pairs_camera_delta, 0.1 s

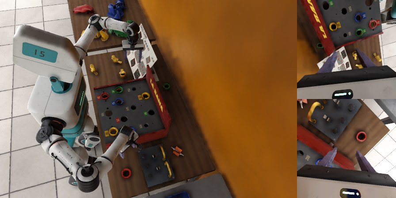R -124 312 1305, -6 55 83, -68 59 -44, 80. L -104 -255 1454, -6 56 83, -99 8 -12, 80. Base. Camera 1400, 6 -56 -83

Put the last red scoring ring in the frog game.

R: position x=-5 y=+58 z=-14 rotation rx=-0.4 ry=-0.2 rz=+0.1 | L: position x=+0 y=+0 z=+0 rotation rx=+0.0 ry=+0.0 rz=-0.1 | base forward=+0 left=+0 turn_left=+0.0
